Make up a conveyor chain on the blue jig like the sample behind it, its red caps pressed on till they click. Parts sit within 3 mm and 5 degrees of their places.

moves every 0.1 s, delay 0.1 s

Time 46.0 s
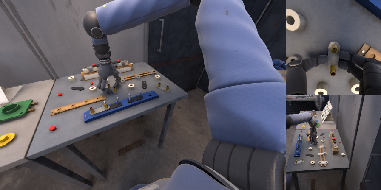C540 R451598382500600500441500419024t500476660i515523661m485523661e557481378

Rt500504496i500495497m500496497
Rt500507496i500494497m500495497
Rm500495498
Rt500508497i500493498m500494498
hold
R500497498t500508496
R500496499i500493497m500493497
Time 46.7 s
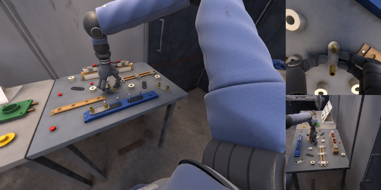C540 R451598381500600500441500419024t500475659i515522661m485522660e557481378

R499495499
R500491496500498500500
R503486492500495500500
R508482486500489500500
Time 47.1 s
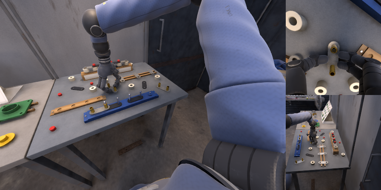C540 R451596381500600500443500418024t500475659i515522661m485522660e557480378

R512479477500483500500
R515478472500478500500e516483487
R517478469500475499500e517482485
R518479467500473499500e519485486
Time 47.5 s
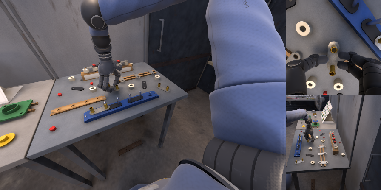C540 R457587371500600500467500405024t500475659i515522661m485522660e563474373

R518481466500472500500e520487486
R518483466500473500500e520488487
R518485465499472499500e519490488
R518488466499473499500e517492489
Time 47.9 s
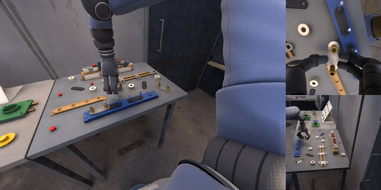C540 R465580357499600501509501400024t500475659i515522661m485522660e572467367

R516492470500476499500e516495492
R513496476499481499500e512498495
R508501482499486499500e508501499
R504502489499492500500e505502501
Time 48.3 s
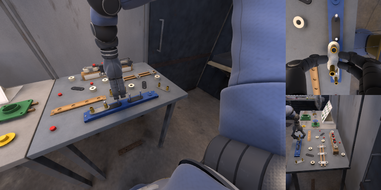C540 R472577345500600500541500409024t500475659i515522661m485522660e578463362

R501501496499497500500
hold
hold
hold
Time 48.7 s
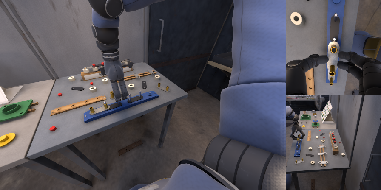C540 R472578344500600500545500411024t500475659i515522661m485522660e579464362

R506500501
R511502504
R511506504
R507511502
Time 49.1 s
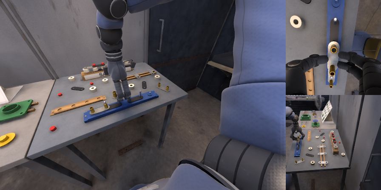C540 R476579345500600499545500411024t500475659i515522661m485522660e581465363

R503514500
R500515499e497507507
R499515499e496506506
R500515499
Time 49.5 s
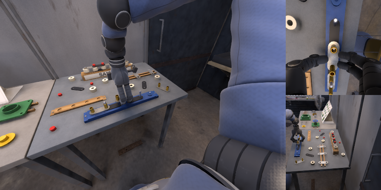C540 R477586346500600499545499411024t500475659i515522661m485522660e582468365

R500514499
R500512499
R499506499
hold
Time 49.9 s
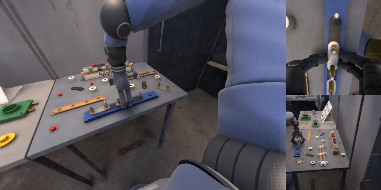C540 R477592346500600499545499411024t500475659i515522660m485522660e580471368

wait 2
Rt500504498i500496499m500497499
Rt500499500i500499500m500499500
Rt500498500i500502500m500502500
Rt500497500i500503500m500503500
Rt500496500i500505500m500505500
Ri500505500m500505500
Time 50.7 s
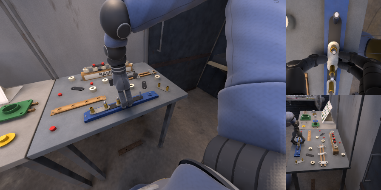C540 R477593346500600499545500411028t500473659i515523660m485523660e579471369

hold
hold
hold
hold
R500495499
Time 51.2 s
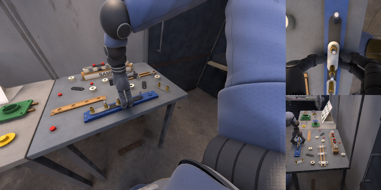C540 R477593346500600499545500411035t500471659i515527660m485528660e579471369

R500489499
R504480501500502500500
R511472506500506500500e523492486
R522472513500512500500t500501500
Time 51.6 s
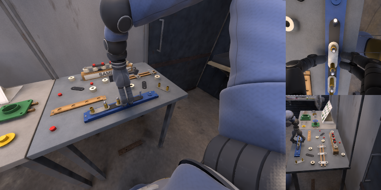C540 R478587347500600499543500410035t500470659i515527660m485528660e582470367

R532478520500518500500
R539486525500522499500e545511490
R541492527500524499500e544514491
R541497527501524499500e543518492
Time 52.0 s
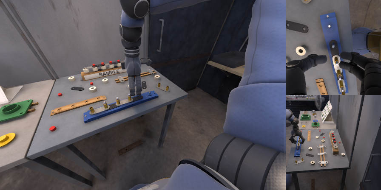C540 R493578356499600499516499401034t500471659i515528660m485528660e600471361

R541502527501524499500e540518492
R542504527501524499500e537509483
R541506526501524499500e534510484
R541508525501523499500e532519490
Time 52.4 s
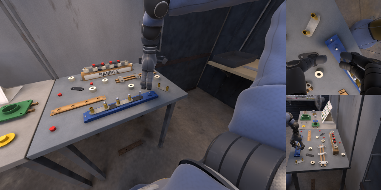C540 R511580369499600499480499402034t500471659i515528660m485528660e618477356

R542510527500524498500e533525494
R539512526500523498500e529526497
R534512523501520499500e525524497
R527510517501515499500e520520497
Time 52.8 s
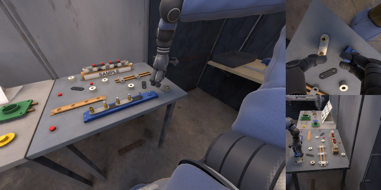C540 R528584380499600499448498414034t500471659i515528660m485528660e632487352

R519508511501511499500e513515498
R510505506501507498500
R503501502
R500499500501500499500
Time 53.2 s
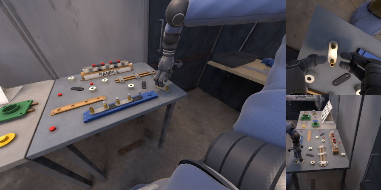C540 R535588385500600499436499423034t500471659i515528660m485528660e638493351

hold
hold
R499505499
R499512499
R499517500
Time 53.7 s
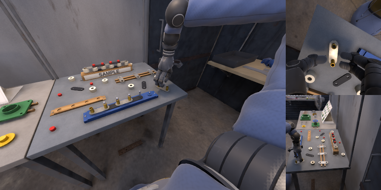C540 R535589386500600500437500423034t500471659i515528660m485528660e638493352

R499519500
R499515499
R500509499
R500504498
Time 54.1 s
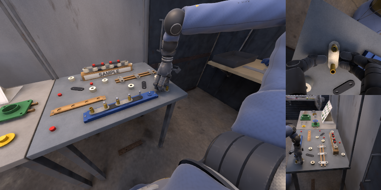C540 R535597386500600500437500423034t500471659i515528660m485528660e638497354

hold
R499498499
hold
hold
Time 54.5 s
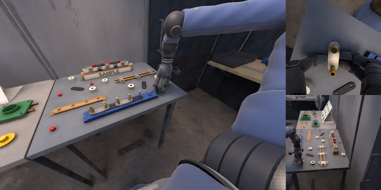C540 R535598386500600500437500423034t500471659i515528660m485528660e638498355

hold
Rt500505500i500495500m500495500
hold
Ri500495500m500495500
Rt500503500i500495500m500495500
Rt500499500i500495500m500495500
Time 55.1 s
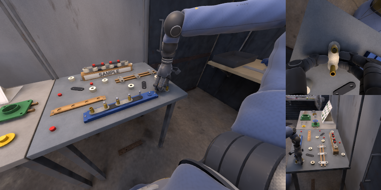C540 R535598386500600500437500423025t500476659i515523660m485523660e638498355

Rt500499499i500498499m500499499
Rt500503497i500497498m500497498
Rt500507496i500496497m500496497
hold
Rt500509496i500493497m500494497
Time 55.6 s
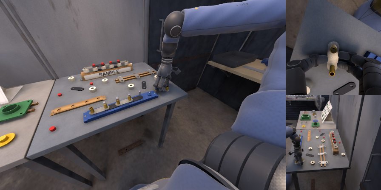C540 R535598386500600500437500423025t500475658i515522660m485522660e638498355

hold
R500497499
R500495499e502499497
R499494499
R497491496500498500500
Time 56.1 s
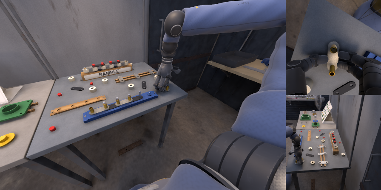C540 R535597386500600500437500423024t500475659i515522660m485522660e638497354

R493486493500494500500
R487481489501488500500
R479479483501481500500
R474478479500476500500e483479500
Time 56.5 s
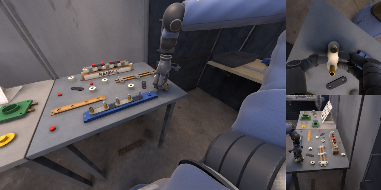C540 R531591382500600501448501415024t500475659i515522660m485522660e636493353

R471478477500473500500e480476499
R470479476500472500500e479478500
R470481475499472500500e479480501
R470483476499472500500e479481501
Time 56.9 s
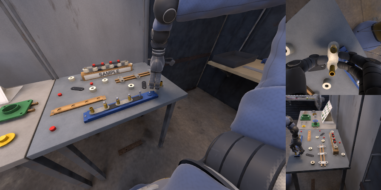C540 R519583373500600501485501401024t500475659i515522660m485522660e627482353

R469485475500471500500e478482501
R470488476500472501500e479485501
R472492478499474501500e480487502
R478497482499480500500
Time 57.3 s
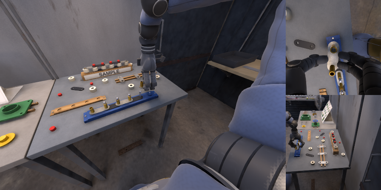C540 R506578363500600501528501404024t500475659i515522660m485522660e615472353

R485501487500486500500
R491502492500492501500
hold
R499499499499499501500
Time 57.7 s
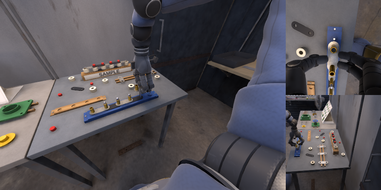C540 R500578358500600501545501411024t500475659i515522660m485522660e608469355

hold
hold
R506500501
R512502503
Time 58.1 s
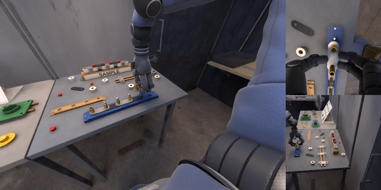C540 R500579358500600500546500411024t500475659i515522660m485522660e609470355

R511507503
R506511502501500500500
R502513501e503508504
R500514499e501507505
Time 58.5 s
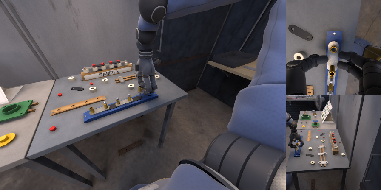C540 R504583360499600500546501411024t500475659i515522660m485522660e613473356

R500515498e500508507
R499515499e500508508
R499514499e500508507
R499512499e501508507
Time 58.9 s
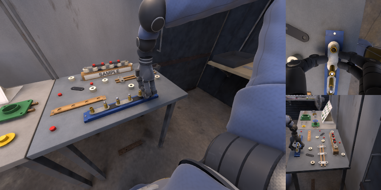C540 R505590360500600501546501411024t500475659i515522660m485522660e612475358

R499506499e502506504
hold
hold
hold
R500500499t500505498i500496499m500497499
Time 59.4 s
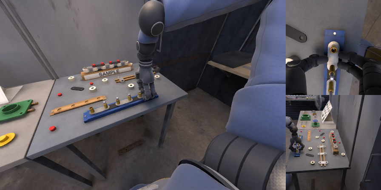C540 R505592360500600501546501411024t500475659i515522660m485522660e611477360

Rt500499500i500499500m500499500
Rt500498500i500502500m500502500
Rt500497500i500503500m500503500
Rt500496500i500505500m500505500
Rt500492500i500509500m500508500
Ri500509500m500508500
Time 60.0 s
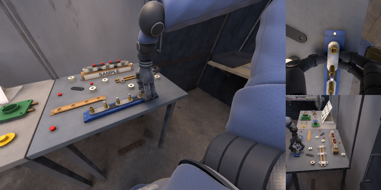C540 R505593360500600501546501411031t500472659i515525660m485525660e611477360

hold
Ri500503500
hold
R499494498m500501500
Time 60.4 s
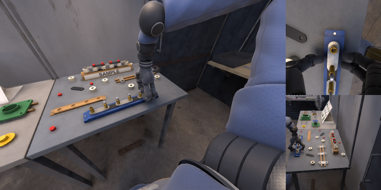C540 R505592360499600501546501411044t500466659i515533660m485532660e611477360

R499487498
R496476501
R491466504e499487490
R481466510e488483493
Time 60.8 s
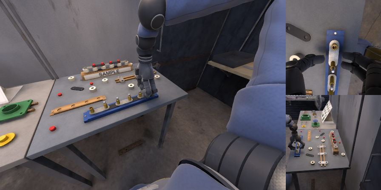C540 R504585361499600501546501411045t500465659i515533660m485532660e612475358

R468472518e472483501
R458484525e460487510
R454495528e455492515
R454502528e455497516
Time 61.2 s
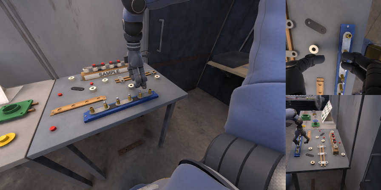C540 R489576370500600500546500411045t500465659i515533660m485532660e600467358

R454506527e455500517
R455509527e454503517
R455512527e455506517
R455513527e455509516
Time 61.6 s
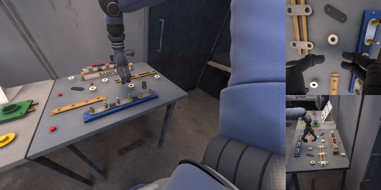C540 R469579382500600500546500411045t500465659i515533660m485532660e578466364

R456513527e455510514
R456513527e455511513
R456513527500501501500e454512512
R458511525
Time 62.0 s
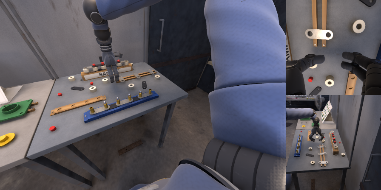C540 R450585394500600500546499411045t500465659i515533660m485532660e557469370

R461510523
R469507519
R478504514
R487501508
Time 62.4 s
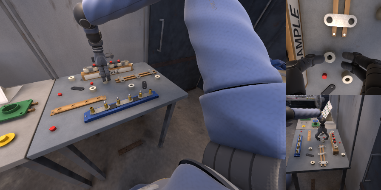C540 R435589404500600499545499411045t500465659i515533660m485532660e540473372

R495500502
R499499499501500500500
hold
hold
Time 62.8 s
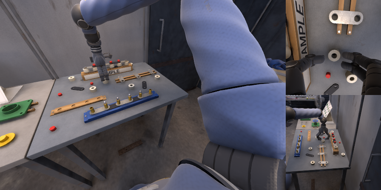C540 R432590406500600500545500411045t500465659i515533660m485532660e536474373

R500505498
R500510498
R500515498
R499516499
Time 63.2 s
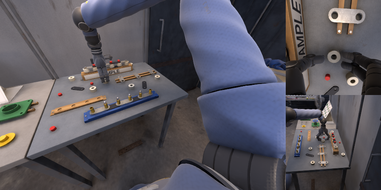C540 R432593405500600500545500411045t500465659i515533660m485532660e536476374

R499512499
R500507499e497504502
R500503498
hold
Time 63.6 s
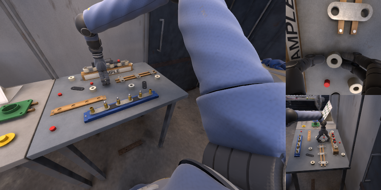C540 R432598405500600500545500411045t500465659i515533660m485532660e535478375

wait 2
Rt500503500i500495500m500495500
hold
Rt500506500i500495500
Rt500505500i500495500m500495500
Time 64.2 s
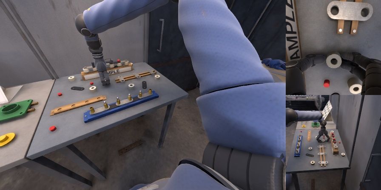C540 R432598405500600500545500411040t500467659i515530660m485529660e535478375

Rt500504500i500495500m500495500
Rt500498500i500499500m500495500
Rm500495500
Rt500501499i500498499m500499500
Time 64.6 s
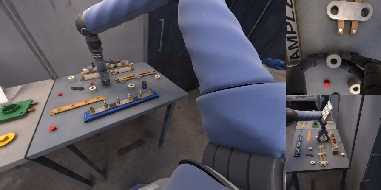C540 R432598405500600500545500411033t500471659i515526661m485525660e535478375

Rt500505498i500496498m500499499
Rt500506498
R500496497t500504499i500497499
R500491493t500504499i500496499m500498499
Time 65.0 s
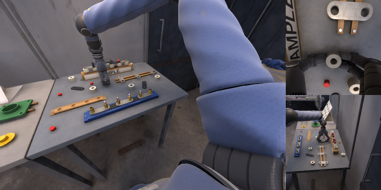C540 R432598405500600500545500411031t500471658i515525660m485524660e535478375

R500486483m500497499
R501484470
R502483460t500506498i500494498m500496498
R502484454e508488492
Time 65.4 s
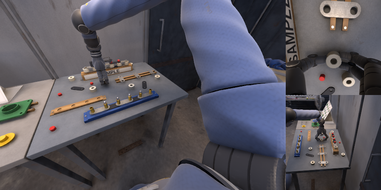C540 R433594398500600500545500411031t500471658i515525660m485524660e538475374

R502485450t500507498i500493498m500495498
R502485448m500494498
R503487448
R503488449t500507497i500492497e503490493
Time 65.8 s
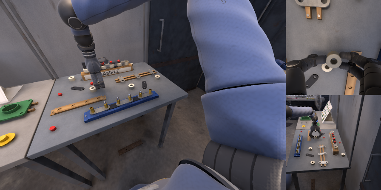C540 R434588377500600501545501411030t500472658i515525660m485523660e541470370

R503488448e501489492
R502489447e499492493
R502491448e498494493
R502492448499499500500
